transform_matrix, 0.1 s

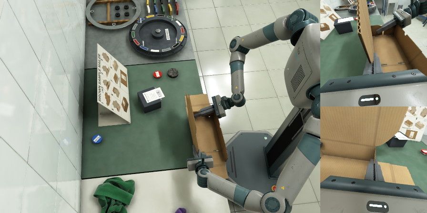R 527 -50 862, 88 13 -45, 15 -99 0, 3. L 543 173 881, 8 -85 -53, -99 -14 7, 3. Base. Camera 716 864 2399, 1 -53 -85, -100 -2 0
right matrix: 0.445 0.150 0.883 0.527 0.068 -0.989 0.133 -0.050 0.893 0.001 -0.450 0.862; gripper: 0.003
left matrix: 0.138 -0.987 0.084 0.543 -0.514 -0.144 -0.846 0.173 0.847 0.073 -0.527 0.881; gripper: 0.003
base: 0.000 0.000 0.000

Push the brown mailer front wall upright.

right matrix: 0.445 0.149 0.883 0.527 0.068 -0.989 0.132 -0.049 0.893 0.001 -0.450 0.861; gripper: 0.000
left matrix: 0.132 -0.987 0.086 0.543 -0.512 -0.143 -0.847 0.173 0.849 0.068 -0.524 0.879; gripper: 0.030
